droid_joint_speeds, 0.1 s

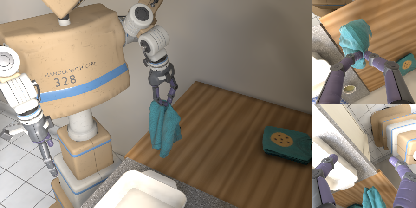R joints 138 37 -120 125 -60 28 15, 330 -219 1085, 4 14 -99, -96 28 0, 106, tips 0 -62 146, 0 61 146. L joints 142 2 -124 98 -70 47 84, 363 174 1132, 0 23 -97, -2 97 23, 0, tips 0 7 147, 0 -9 148. Torso joints 542. Base. Camera 1015 -357 1720, -65 48 -58, 60 80 0

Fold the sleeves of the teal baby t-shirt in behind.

[0.00, 0.00, 0.00, 0.00, 0.00, 0.00, 0.00, 0.16, 0.000, 0.000, 0.000, 0.000, 0.000, 0.000, 0.08, 0.08, -0.22, 0.09, 0.02, -0.18, -0.58, 1.00, 0.000, 0.000, 0.000, 0.000, 0.000, 0.000, 0.000, 0.000, 0.000, 0.00]
